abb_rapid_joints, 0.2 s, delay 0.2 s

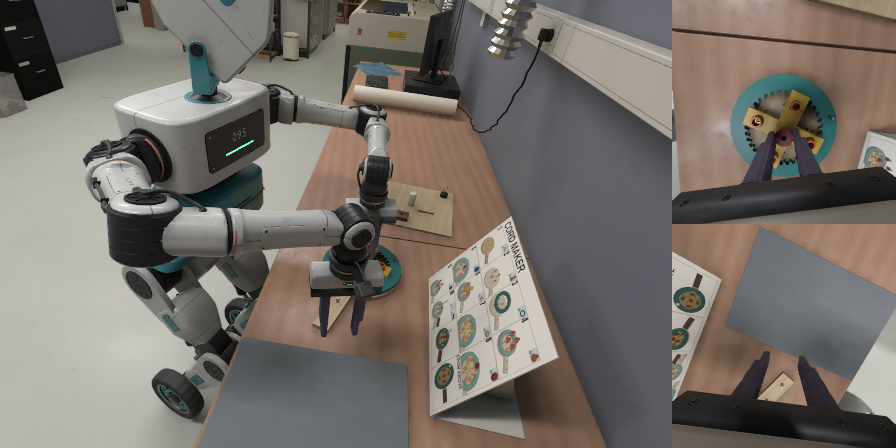R joints 104 32 -109 86 -77 80 106, 516 -175 111, 0 0 -100, -83 -56 0, 52. L joints 84 32 -88 101 -96 90 10, 451 118 67, 0 0 -100, 85 53 0, 30. Torso joints 243. Base. Camera 690 -639 730, -32 74 -59, 89 45 8
T_ROB_R: MoveAbsJ [104.4,32.4,-109.3,86.2,-76.7,79.8,106.5], vmax, fine, tool0;
T_ROB_R: g_MoveTo 51.7;
T_ROB_L: MoveAbsJ [83.6,32.3,-87.7,100.6,-95.5,89.7,10.0], vmax, fine, tool0;
T_ROB_L: g_MoveTo 29.7;
Set_torso [243.0];
Set_base [0.0,0.0,0.0];

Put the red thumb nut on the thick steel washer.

T_ROB_R: MoveAbsJ [104.5,32.3,-109.2,86.0,-76.6,80.0,106.4], vmax, fine, tool0;
T_ROB_L: MoveAbsJ [84.6,32.5,-89.4,100.5,-94.8,88.4,-38.9], vmax, fine, tool0;
T_ROB_L: g_MoveTo 20.1;
Set_torso [241.7];
Set_base [0.1,0.1,0.0];
